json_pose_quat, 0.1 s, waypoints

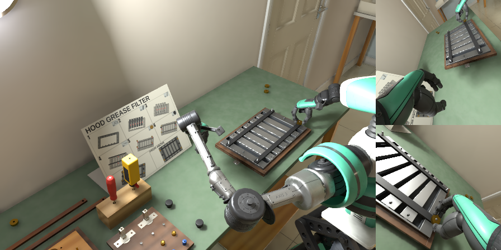R 466 -161 55, 0 0 -100, 95 30 0, 17, tips 11 30 124, 25 61 125, 7 63 125, -10 43 56, -22 41 51. L 470 403 154, 1 1 -100, -63 78 0, 30, tips 15 -24 124, 24 -69 125, 6 -69 125, -10 -40 66, -21 -39 60. Base. Camera -284 938 991, 66 -42 -62, -53 -85 1
{"right": {"position": [0.466, -0.161, 0.055], "rotation": [0.001, 0.592, 0.806, 0.000], "gripper": 0.017, "thumb": [0.011, 0.030, 0.124], "index": [0.025, 0.061, 0.125], "middle": [0.007, 0.063, 0.125], "ring": [-0.010, 0.043, 0.056], "little": [-0.022, 0.041, 0.051]}, "left": {"position": [0.470, 0.403, 0.154], "rotation": [0.005, -0.334, 0.943, 0.003], "gripper": 0.030, "thumb": [0.015, -0.024, 0.124], "index": [0.024, -0.069, 0.125], "middle": [0.006, -0.069, 0.125], "ring": [-0.010, -0.040, 0.066], "little": [-0.021, -0.039, 0.060]}, "base": [0.000, 0.000, 0.000]}

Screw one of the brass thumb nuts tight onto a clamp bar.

{"right": {"position": [0.465, -0.158, 0.055], "rotation": [0.001, 0.634, 0.774, 0.000], "gripper": 0.000, "thumb": [0.029, 0.061, 0.111], "index": [0.021, 0.045, 0.118], "middle": [0.005, 0.047, 0.117], "little": [-0.021, 0.041, 0.051]}, "left": {"position": [0.470, 0.404, 0.153], "rotation": [0.005, -0.334, 0.943, 0.002], "thumb": [0.015, -0.024, 0.125], "index": [0.024, -0.068, 0.125], "little": [-0.021, -0.038, 0.058]}, "base": [0.000, -0.001, 0.001]}
